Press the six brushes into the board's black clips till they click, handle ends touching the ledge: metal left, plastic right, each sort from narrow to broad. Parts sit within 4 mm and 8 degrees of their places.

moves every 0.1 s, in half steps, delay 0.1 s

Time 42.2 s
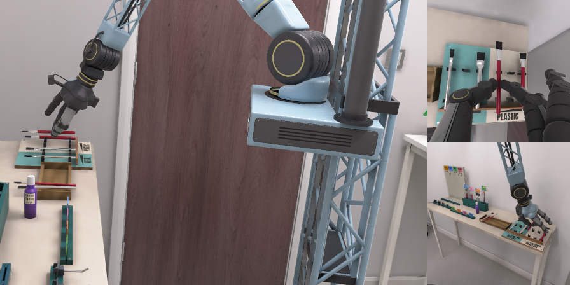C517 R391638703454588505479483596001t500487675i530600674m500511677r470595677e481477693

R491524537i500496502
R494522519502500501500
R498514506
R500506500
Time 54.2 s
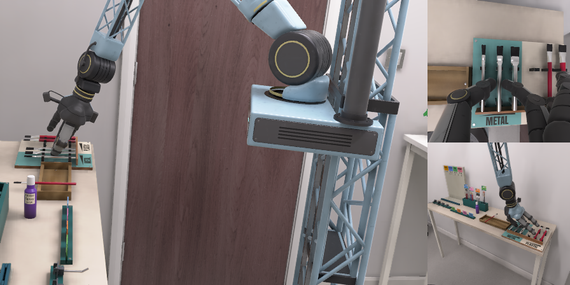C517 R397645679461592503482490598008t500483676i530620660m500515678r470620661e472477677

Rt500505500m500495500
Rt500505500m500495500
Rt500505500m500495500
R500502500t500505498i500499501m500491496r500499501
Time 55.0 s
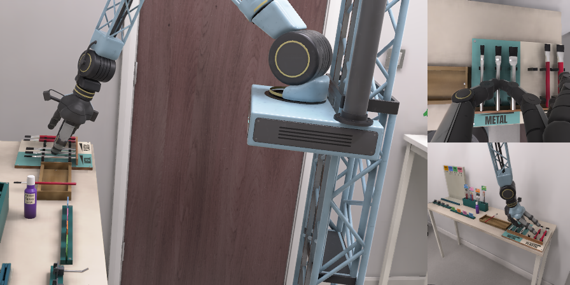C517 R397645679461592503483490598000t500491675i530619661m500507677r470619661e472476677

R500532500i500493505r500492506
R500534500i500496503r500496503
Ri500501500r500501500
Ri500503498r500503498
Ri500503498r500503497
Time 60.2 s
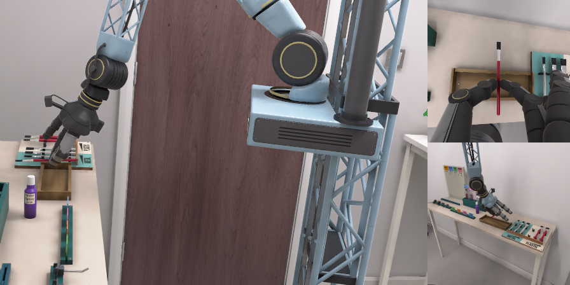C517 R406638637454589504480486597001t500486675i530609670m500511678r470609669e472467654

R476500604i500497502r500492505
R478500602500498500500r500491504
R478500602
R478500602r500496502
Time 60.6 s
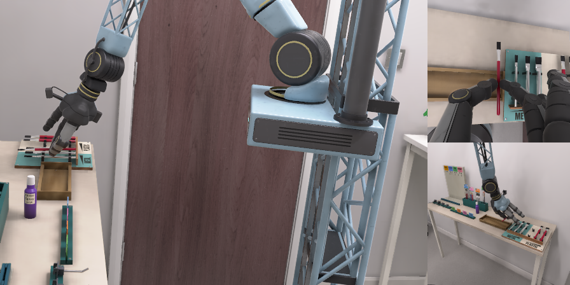C517 R400637659454589503480486597001t500486675i530605672m500510678r470599674e475469669

R478500602t500511495m500480490r500498501
R476498601i500501499m500481491e522520572
R477500597e519522570
R481506589i500500499e512524556
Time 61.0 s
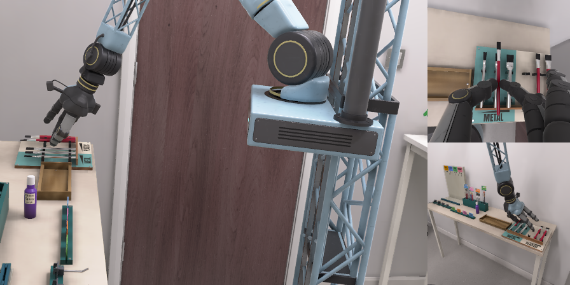C517 R395638682455589503479486597001t500486675i530604672m500511678r470594676e479473683

R483514575i500497501e508526546
R488522556i500495502e501530538
R491524537i500494503e497528531
R496522520i500493503e494522522
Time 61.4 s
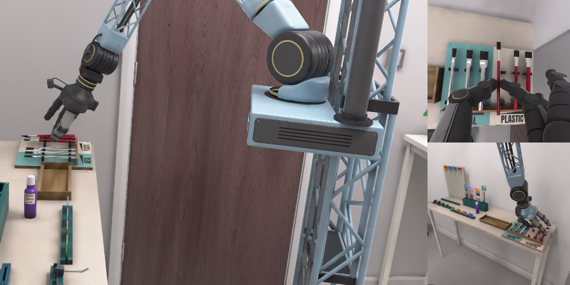C517 R392641698455589503479487597001t500486675i530602673m500511678r470594676e481478694

R498516509e495514512
Re498508506
hold
hold
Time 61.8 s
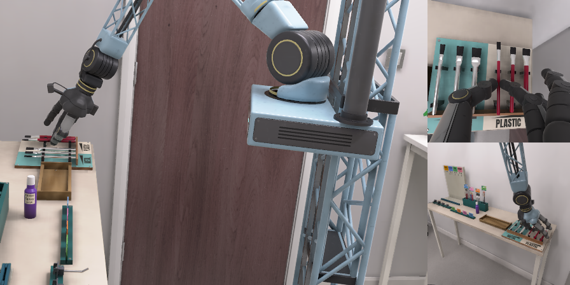C517 R391644701454589503480486597001t500486675i530595676m500511678r470594676e480482697

hold
hold
R500500500
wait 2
R500508500499502502500t500505498m500490496e501508508
R500516500499502504500t500499500m500499500e501516520
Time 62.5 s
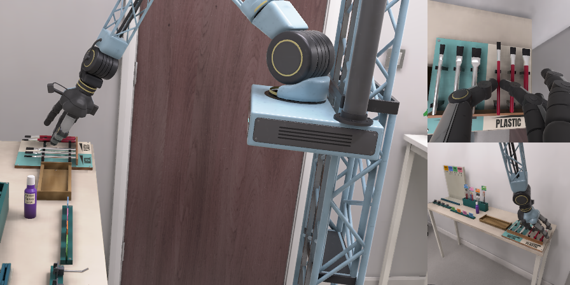C517 R391645701454589503480486597001t500486675i530595676m500511678r470594676e480482698

R503518500499504504500m500501500e505518525
R504514501499504504500e506516524
R506508502t500499500m500501500
R504502501
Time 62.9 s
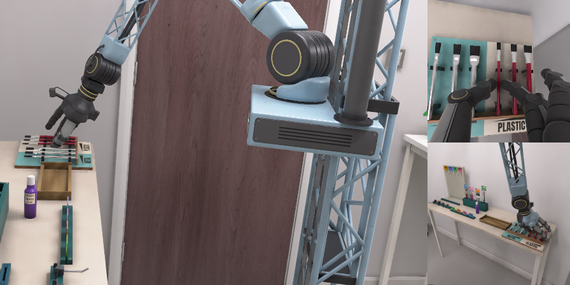C517 R392648701452587503482486597005t500484675i530595676m500513678r470594676e480485701

Rt500497499m500503499
R501500498
R501498498t500498500i500502499r500502499
R500494497t500500501i500529481m500499500r500531480
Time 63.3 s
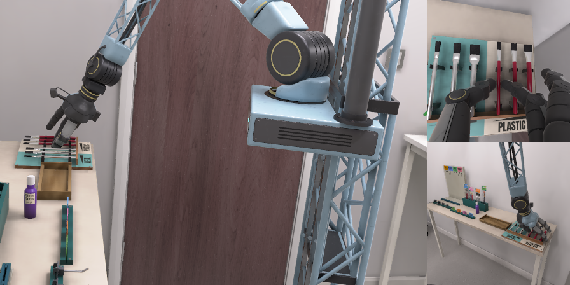C517 R392648701452587503482487598010t500482675i530595676m500515677r470594676e481485702

R500486500t500502501i500529481m500497501
R502480501t500503501
R500482503t500504500m500496500
R499490504t500504500m500495500
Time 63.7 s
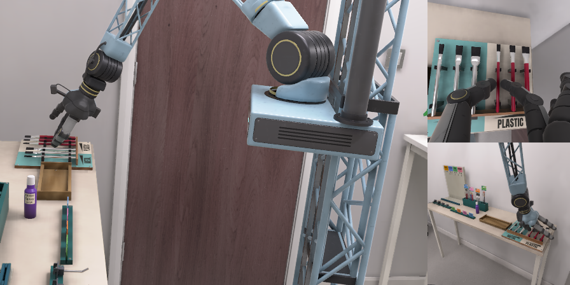C517 R392645701451587503482486597006t500484676i530623658m500513678r470624658e482483701

R499498507t500505500m500495500
R499502507m500496500
R499506504t500504500
R499510502t500503499i500500501m500494498r500499501
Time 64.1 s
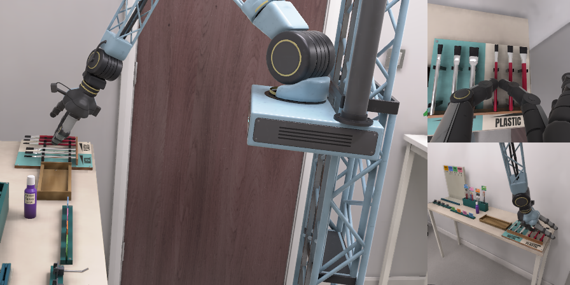C517 R392645702452587503482487598000t500488676i530624657m500509679r470625657e482483701

R500514500t500506497i500494505m500489495r500493506
R500520500t500514493i500493506m500476488
R500526503t500523488i500492506m500463477r500492506
R500532506t500525486i500492506m500459472r500492506
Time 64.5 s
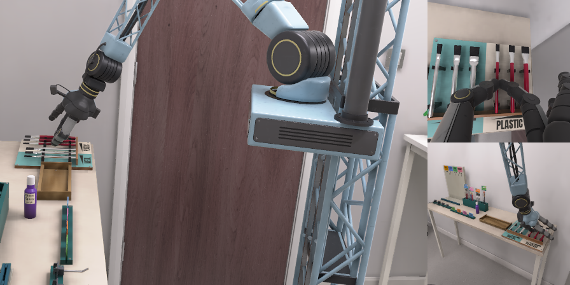C517 R392646701451587503482487597000t500492673i530619662m500506677r470619662e482484702

Rt500520490i500492506m500465478r500492506
R502530507t500516493i500492505m500469482r500492505
Rt500513495i500492505m500474486r500492505
Rt500509497i500493504m500479490r500493504
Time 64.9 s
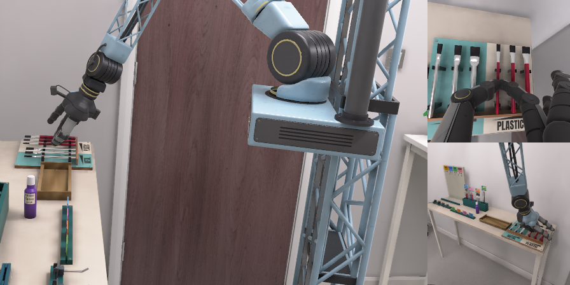C517 R392646701451587503482486597000t500493673i530609668m500506677r470609669e482485703

R501528508t500507498i500497502m500482491r500497502
R501512508t500500501i500504498m500491495r500504498
R502494507t500487502i500512492m500509499r500513491
R503476505t500479503i500518487m500521501r500517488
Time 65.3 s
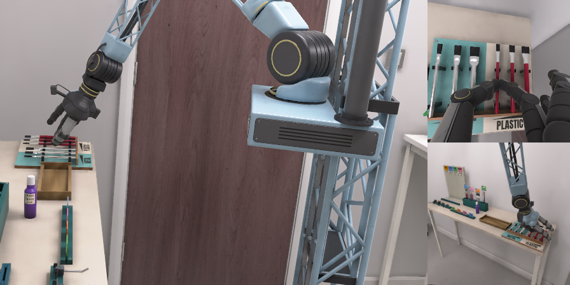C517 R392646702451587503482487598000t500491674i530608669m500505677r470608670e482484702

R506458502t500479502m500522502r500514489
R511444496t500486501r500508493
R517442493t500494500i500503497
R522444493
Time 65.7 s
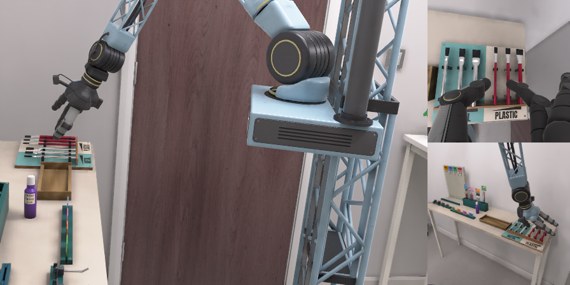C517 R394636702451587503483487598034t500470676i530624658m500527678r470623658e486477699

R528450492
R528458492
R526468491
R521478491
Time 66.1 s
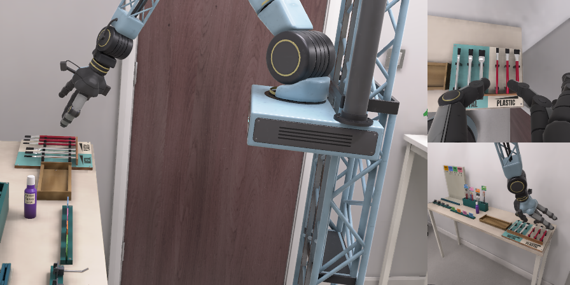C517 R400626700451587504483486598036t500469676i530625657m500528678r470624657e493467694

R515484495
R508492497
hold
hold
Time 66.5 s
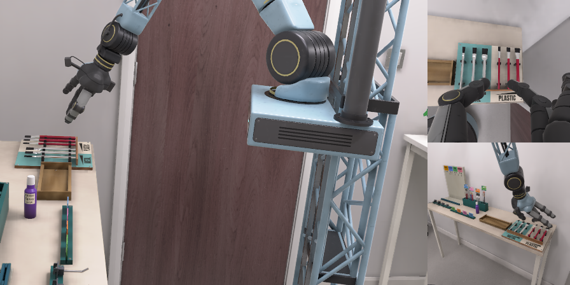C517 R402623699451587503482486598036t500469676i530625657m500528678r470624657e496464692

hold
hold
hold
hold
